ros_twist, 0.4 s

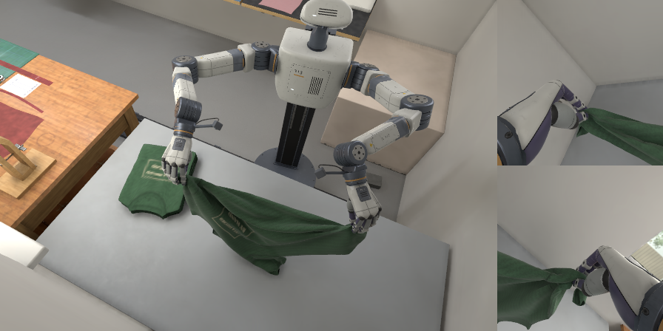R 749 -309 444, 42 4 -91, 91 8 42, 1, tips 14 36 125, 21 52 126, 3 53 127, -13 48 122, -27 49 109. L 753 242 446, 28 19 -94, -80 -50 -34, 0, tips 16 -37 125, 21 -51 126, 9 -51 126, -13 -47 122, -28 -49 109. Base. Camera 1175 -4 1299, -53 -12 -84, -27 96 4

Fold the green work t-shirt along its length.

right_twist: {linear: {x: 0.000, y: 0.001, z: 0.106}, angular: {x: 0.00, y: 0.00, z: 0.00}}
right_gripper: {position: 0.000}
right_thumb: {thumb_x: 0.000, thumb_y: 0.000, thumb_z: 0.000}
right_index: {index_x: 0.000, index_y: 0.000, index_z: 0.000}
right_middle: {middle_x: 0.000, middle_y: 0.000, middle_z: 0.000}
right_ring: {ring_x: 0.000, ring_y: 0.000, ring_z: 0.000}
right_little: {little_x: 0.000, little_y: 0.000, little_z: 0.000}
left_twist: {linear: {x: 0.000, y: 0.001, z: 0.105}, angular: {x: 0.00, y: 0.00, z: 0.00}}
left_gripper: {position: 0.000}
left_thumb: {thumb_x: 0.000, thumb_y: 0.000, thumb_z: 0.000}
left_index: {index_x: 0.000, index_y: 0.000, index_z: 0.000}
left_middle: {middle_x: 0.000, middle_y: 0.000, middle_z: 0.000}
left_ring: {ring_x: 0.000, ring_y: 0.000, ring_z: 0.000}
left_little: {little_x: 0.000, little_y: 0.000, little_z: 0.000}
cmd_vel: {linear: {x: 0.000, y: 0.000}, angular: {z: 0.000}}
